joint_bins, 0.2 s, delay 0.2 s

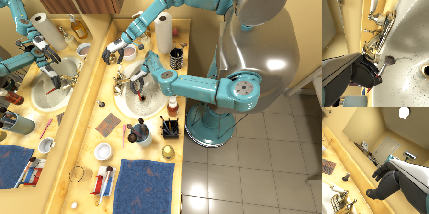R joints 102 20 -100 78 48 -27 59, 672 20 203, 34 31 -89, 77 46 45, 38, tips 15 20 124, 21 74 126, 4 73 125. L joints 81 -11 -107 51 37 -105 85, 560 82 14, -9 60 -80, -89 -42 -21, 7, tips 15 -36 124, 20 -58 125, 4 -58 125. Torso joints 293. Base. Camera 274 541 859, 14 -40 -91, -98 -15 -8

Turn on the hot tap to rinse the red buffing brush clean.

128 128 128 128 128 128 128 101 128 128 128 128 128 128 128 128 128 128 128 128 128 128 128 128 0 128 128 128 128 128 128 128 128 128 128 128 128 128
